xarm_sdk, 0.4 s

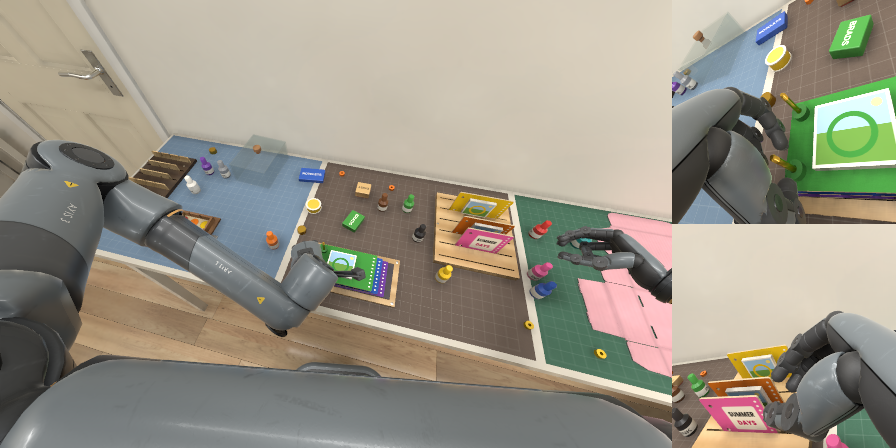R 417 -475 158, 28 80 -54, 96 -28 9, 21, tips 17 28 124, 25 66 125, 6 66 124, -13 40 67. L 379 77 47, -1 0 -100, -94 -34 0, 15, tips 18 -24 107, 26 -68 109, 6 -44 75, -13 -40 66. Base. Head 4 56. Camera 120 5 641, 56 4 -83, 7 -100 0
right.set_servo_cartesian([417.0, -475.4, 158.3, 170.4, -57.1, 81.7])
right.set_gripper_position(184)
right.move_thumb(16.6, 28.4, 123.9)
right.move_index(25.2, 65.6, 124.5)
right.move_middle(5.6, 65.8, 124.4)
right.move_ring(-13.1, 39.9, 66.6)
left.set_servo_cartesian([379.1, 76.7, 46.7, 179.7, 0.3, -70.4])
left.set_gripper_position(136)
left.move_thumb(17.6, -24.1, 107.4)
left.move_index(25.9, -68.2, 108.9)
left.move_middle(5.6, -43.7, 74.7)
left.move_ring(-13.1, -40.3, 66.4)
base.move(0.0, 0.0, 0.0)
head.move(3.9, 56.0)

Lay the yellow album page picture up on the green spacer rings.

right.set_servo_cartesian([495.6, -476.5, 143.7, 170.4, -56.8, 84.4])
right.set_gripper_position(181)
right.move_thumb(16.7, 28.5, 123.9)
right.move_index(25.3, 65.5, 124.5)
right.move_middle(5.6, 65.2, 124.4)
right.move_ring(-13.3, 39.9, 66.7)
left.set_servo_cartesian([388.3, 87.9, 109.0, 179.7, 0.2, -70.0])
left.set_gripper_position(138)
left.move_thumb(17.7, -24.2, 107.4)
left.move_index(26.2, -67.6, 108.9)
left.move_middle(5.6, -43.7, 74.8)
left.move_ring(-13.2, -40.3, 66.5)
